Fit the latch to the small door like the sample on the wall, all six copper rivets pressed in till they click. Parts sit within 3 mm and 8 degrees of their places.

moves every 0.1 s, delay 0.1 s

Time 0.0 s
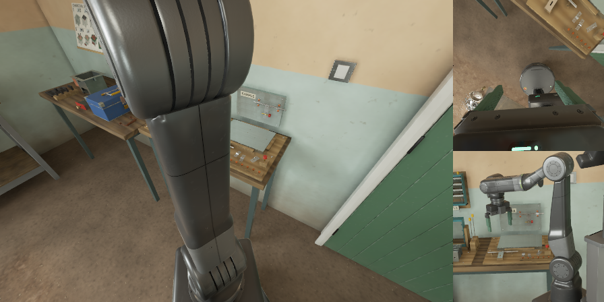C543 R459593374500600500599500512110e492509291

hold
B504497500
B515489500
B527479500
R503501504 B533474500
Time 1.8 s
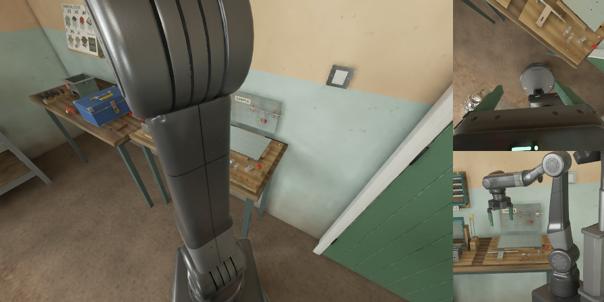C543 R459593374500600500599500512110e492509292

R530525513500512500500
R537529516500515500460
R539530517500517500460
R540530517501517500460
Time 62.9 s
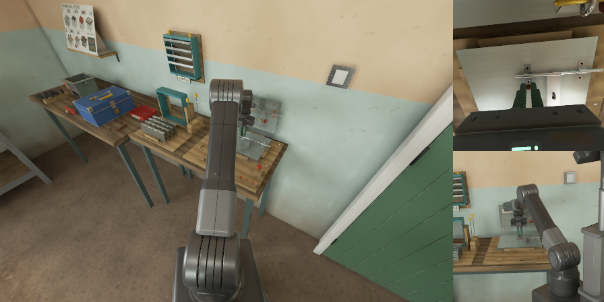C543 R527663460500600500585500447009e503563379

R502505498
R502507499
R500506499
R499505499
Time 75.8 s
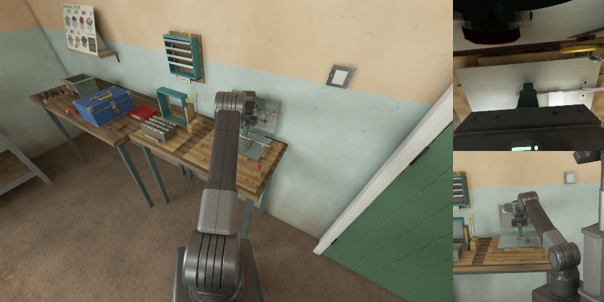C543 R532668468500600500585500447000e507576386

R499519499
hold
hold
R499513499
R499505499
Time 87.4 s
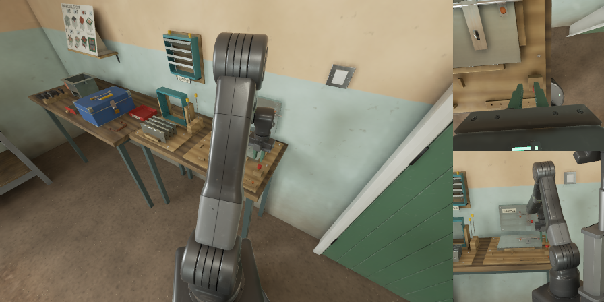C543 R540656399500600501585500447022e509526344

R487514457
R490518468
R494515482
R498509493
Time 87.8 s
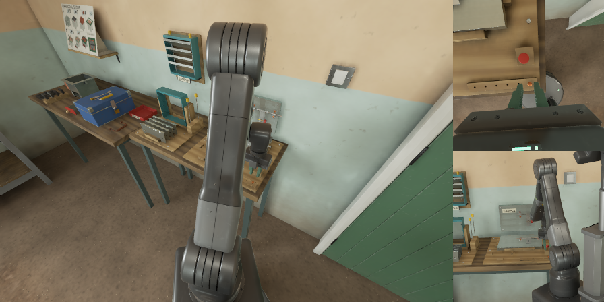C543 R535661384500600501585500447022e508524341

hold
hold
hold
R499500500
hold
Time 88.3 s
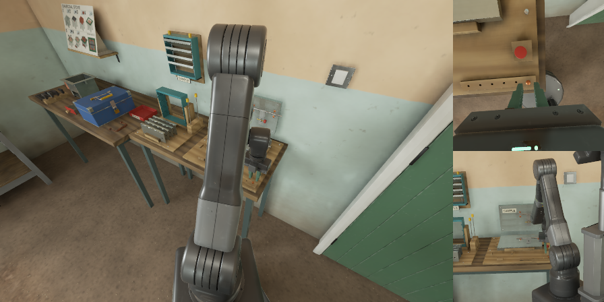C543 R534664382500600500585500447022e508525342

hold
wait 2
R500502499
R500506499
R500512499
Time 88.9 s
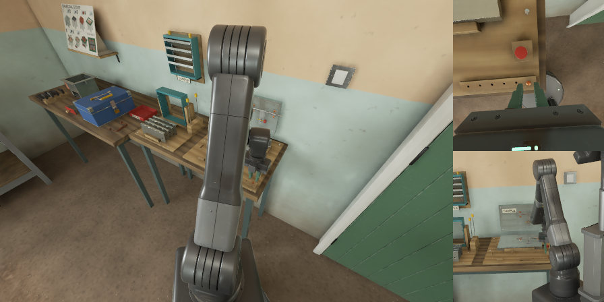C543 R535664382500600500585500447022e508525343

R499516499
R499514499
R499508499
R500503499
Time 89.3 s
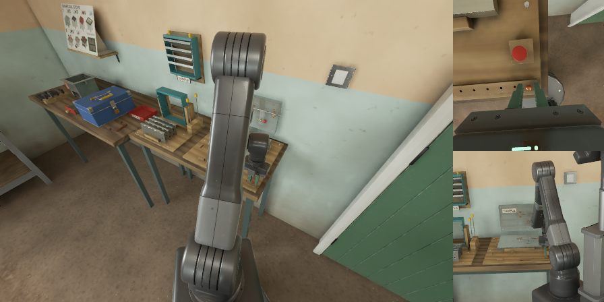C543 R534670382500600500585500447022e509529347

hold
hold
R499499499500500500478
hold
hold
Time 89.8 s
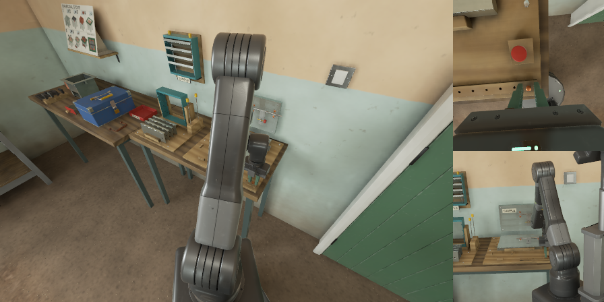C543 R534671382500600500585500447022e510529348

hold
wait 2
R500494499
R500486500
R501475503
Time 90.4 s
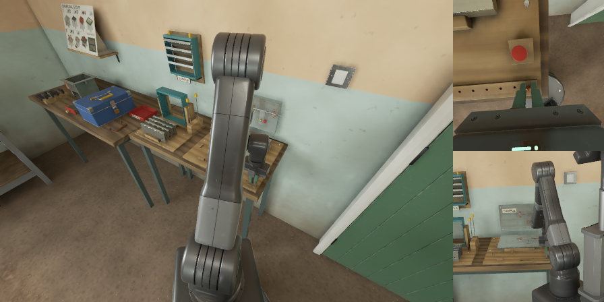C543 R534670382500600500585500447010e510529347

R503467509
R508466522
R512470536
R515482545
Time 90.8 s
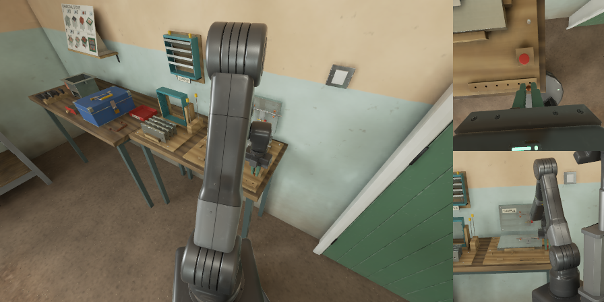C543 R536658387500600500585500447010e508524341

R516493548
R517499549
R517499550
R516500549
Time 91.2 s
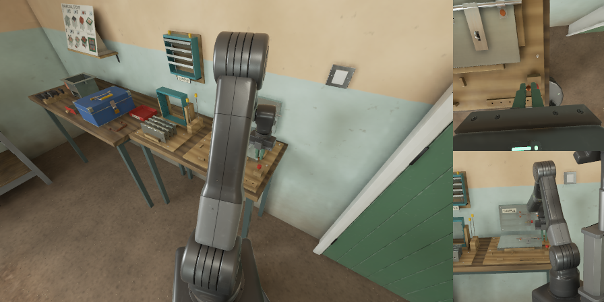C543 R544653410500600500585500447010e512533352

R516500549
R516500549
R517501549
R516507548
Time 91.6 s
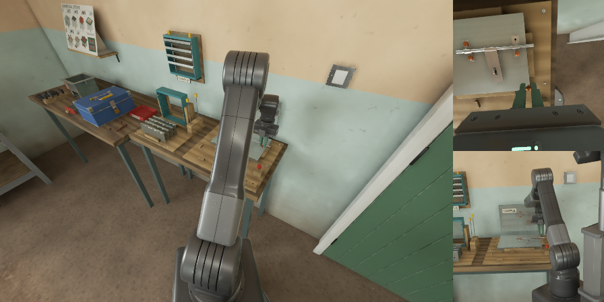C543 R551653429500600500585500447010e515542361

R516513546
R513517538
R509517527
R504513513
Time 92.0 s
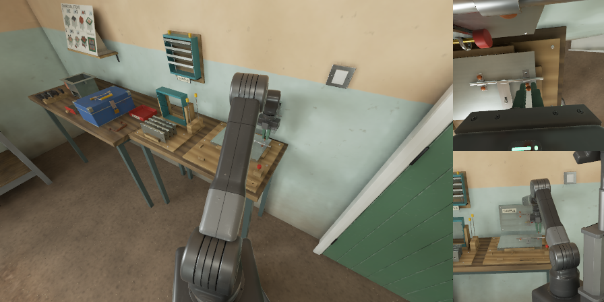C543 R558660449500600500585500447010e520562375

R501507504
hold
R499500499
hold
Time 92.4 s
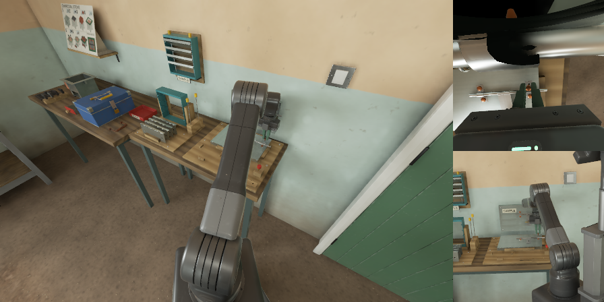C543 R559663452500600500585500447010e521564377

hold
hold
R498502497
R498505496
R498506496
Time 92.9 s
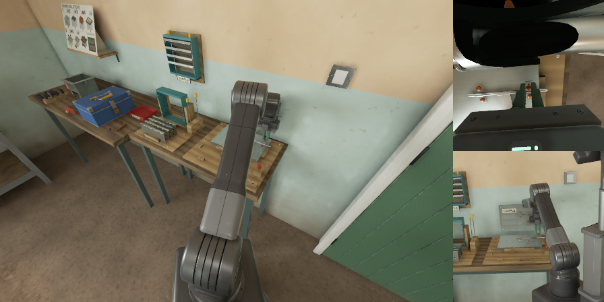C543 R558664451500600500585500447010e521564377

R499505498
R499505499
R500505499
R499503499
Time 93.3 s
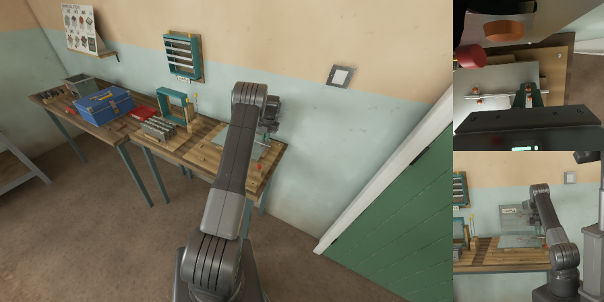C543 R558667451500600500585500447010e521565377

hold
hold
hold
R499501499
R499504499500500500510
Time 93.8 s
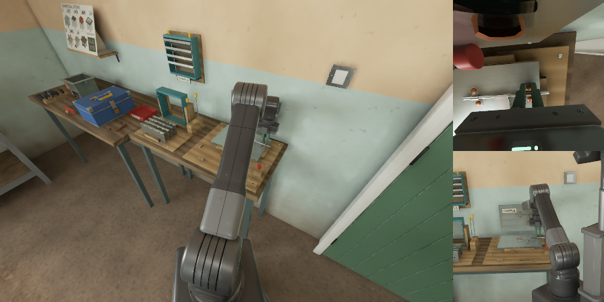C543 R558667451500600500585500447010e521565377

R500504499500500500509
hold
hold
hold
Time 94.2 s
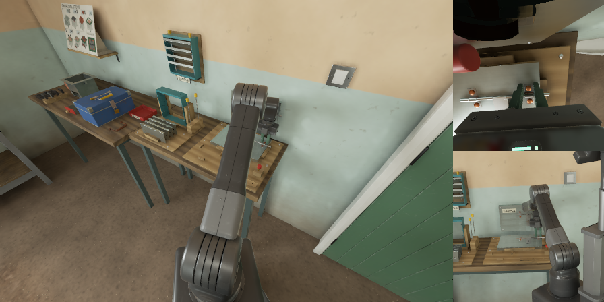C543 R558669451500600500585500447020e521566378

hold
R499498499
R499494499
R499490499500500500480
R499491499
hold
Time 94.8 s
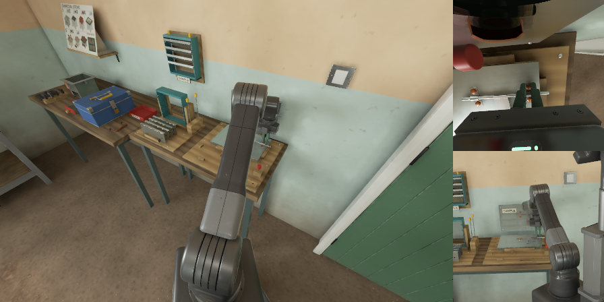C543 R558667451500600500585500447000e521565377

hold
hold
R499503499
R499507499
R499511499
